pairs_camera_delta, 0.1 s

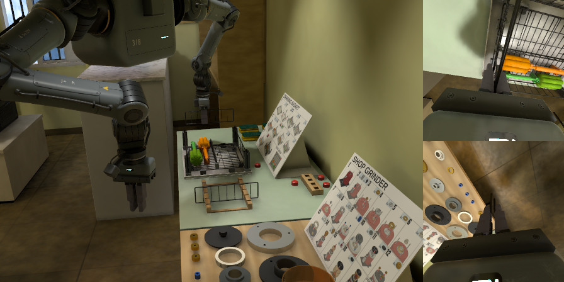R -184 161 1028, 4 94 34, -98 -3 19, 12. L -35 -99 2021, 4 94 33, 9 33 -94, 8. Base. Camera 742, -4 -94 -34

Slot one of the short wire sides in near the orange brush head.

R: position x=+0 y=+0 z=+0 | L: position x=-1 y=+6 z=+14 rotation rx=+0.3 ry=+0.0 rz=-0.1 grip=-8
